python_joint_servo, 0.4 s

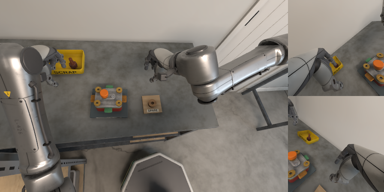R joints 67 36 -87 119 26 -79 109, 582 25 1048, 3 17 -99, 100 2 3, 23, tips 14 24 134, 16 78 136, 7 47 80, -11 44 71. L joints 26 24 5 105 40 -94 -7, 653 333 1049, -3 -9 -100, -92 40 0, 38, tips 12 -13 134, 16 -89 136, 6 -47 80, -11 -43 71. Torso joints 885. Base. Camera 329 208 1506, 33 -26 -91, -33 -93 15
right.servo_j([1.176, 0.628, -1.522, 2.074, 0.447, -1.373, 1.894])
right.gripper.move(0.023)
right.move_thumb(0.014, 0.024, 0.134)
right.move_index(0.016, 0.078, 0.136)
right.move_middle(0.007, 0.047, 0.080)
right.move_ring(-0.011, 0.044, 0.071)
left.servo_j([0.445, 0.417, 0.090, 1.827, 0.692, -1.633, -0.119])
left.gripper.move(0.038)
left.move_thumb(0.012, -0.013, 0.134)
left.move_index(0.016, -0.089, 0.136)
left.move_middle(0.006, -0.047, 0.080)
left.move_ring(-0.011, -0.043, 0.071)
torso.move(0.885)
base.move(0.000, 0.000, 0.000)

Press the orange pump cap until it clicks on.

right.gripper.move(0.022)
right.move_middle(0.007, 0.047, 0.079)
left.servo_j([0.456, 0.433, 0.108, 1.784, 0.711, -1.611, -0.139])
left.gripper.move(0.039)
